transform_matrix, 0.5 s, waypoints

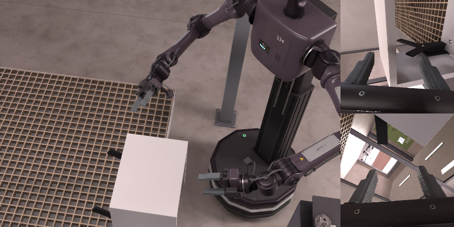R 683 -149 286, 86 50 3, -32 51 80, 62. L 721 302 360, 70 -66 -27, -11 27 -96, 70. Camera 1304 855 1812, -37 -47 -80, -80 59 2
right matrix: -0.387 -0.319 0.865 0.683 0.699 0.510 0.501 -0.149 -0.601 0.799 0.026 0.286; gripper: 0.062
left matrix: -0.708 -0.114 0.697 0.721 -0.698 0.266 -0.665 0.302 -0.110 -0.957 -0.268 0.360; gripper: 0.070

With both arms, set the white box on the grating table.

right matrix: -0.453 -0.354 0.819 0.801 0.745 0.353 0.565 -0.089 -0.489 0.866 0.104 0.230
left matrix: -0.600 -0.004 0.800 0.778 -0.800 0.006 -0.600 0.334 -0.003 -1.000 -0.007 0.349
